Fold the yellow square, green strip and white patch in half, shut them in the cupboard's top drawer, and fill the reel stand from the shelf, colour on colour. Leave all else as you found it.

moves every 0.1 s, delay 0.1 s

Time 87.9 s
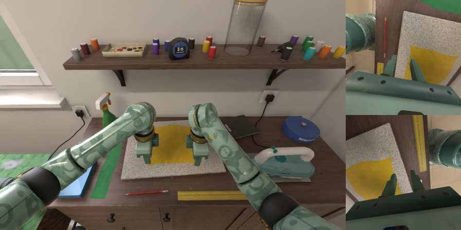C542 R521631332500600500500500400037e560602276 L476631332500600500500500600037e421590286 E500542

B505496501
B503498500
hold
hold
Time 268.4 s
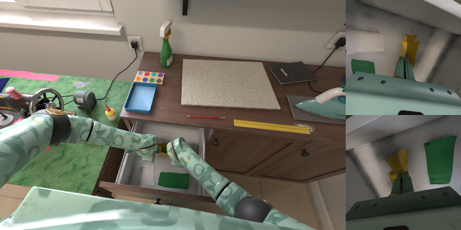C556 R506685315503597524487524404006e548608248 L476687318503597524514476596002e421585297 E508556

R500504495499500500500 L499504496499500500500
R500503495 L499504496
R500503496 L500503496499500500500
R500504495499500500500e502500501 L500504495
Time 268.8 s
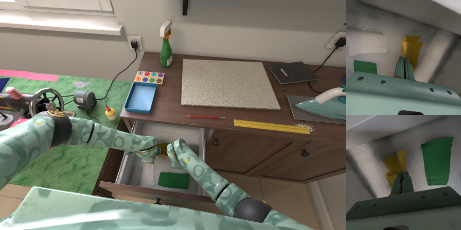C556 R506687313503598522487522403006e547608248 L476689316503597522514478597002e421586296 E508556

R499504495e502500502 L499504495499500500500
R500504496499500500500e501500501 L499504496
R500503496 L499503496499500500500
R500503495499500500500 L499503496
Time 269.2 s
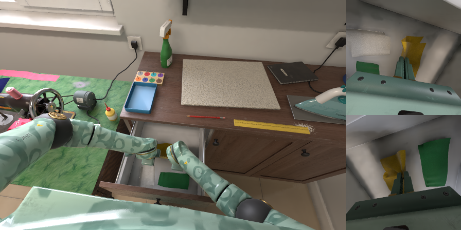C556 R506689311503598521487521403006e547608248 L476690314503598521514479597002e422587295 E508556

R500504495 L499503496499500501500
R500504495499500500500 L499504496
R500504495498500500500 L499504495499500500500
R499504495 L499504495499500500500
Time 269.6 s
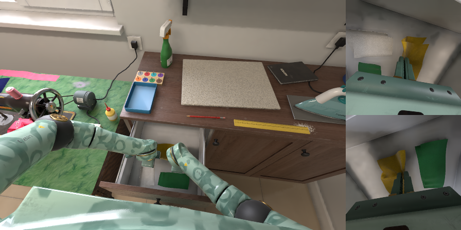C556 R506691309503598520487520403006e547608247 L476692313503598520514480597002e422588294 E508556

R499503496499500500500e502499503 L498504495
R500503496499500500500 L499504496499500501500
R501504496499500500500 L499503496498500500500
R500504495 L499503496
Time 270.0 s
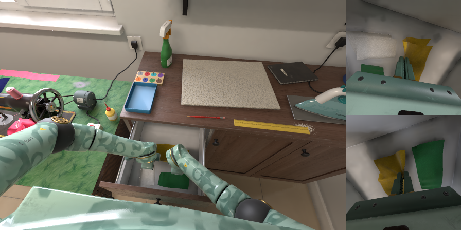C556 R505692307503598518487518402006e547608248 L475694311502598518514482597002e423589293 E508556

R499503495499501500500 L499503496499500500500
R500502496 L499503496
R500502498499500500500
L500501499
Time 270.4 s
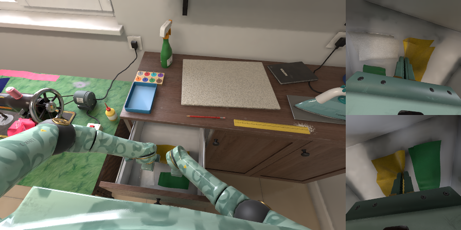C556 R505694306503599516486516402006e546608247 L475695309503599516514484598002e423590293 E508556

hold
hold
hold
R501499499500500500514 L500499500500500500518
hold
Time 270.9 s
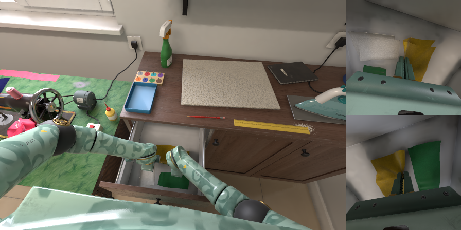C556 R505694305502599516486516402006e546608247 L475696309503599516514484598002e423590292 E508556

hold
hold
hold
hold
L500499499
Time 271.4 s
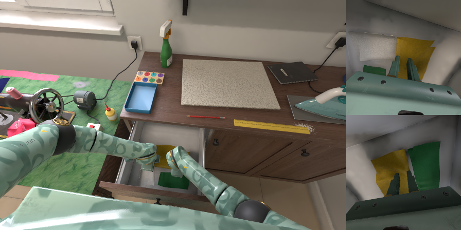C556 R505694305502599516486516402020e546608247 L475696309503599516514484598020e423590293 E508556

R499497498 L500497498
R499494496 L499494496
R499491494 L499491494
R499489494 L499489493
